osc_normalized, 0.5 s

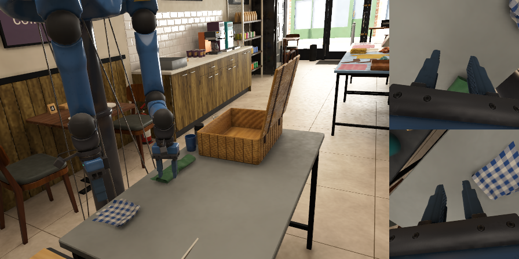R 316 -396 967, 13 -5 -99, -85 50 -14, 29. L 362 -108 902, -1 -3 -100, -93 -36 2, 46. Base. Camera 997 -924 1451, -49 80 -34, 87 50 -7

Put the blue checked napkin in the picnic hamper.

[0.000, 0.000, 0.000, 0.000, 0.000, 0.000, 0.39, 0.027, -0.427, -0.178, 0.025, 0.071, -0.127, 0.02, 0.000, 0.000, 0.000]
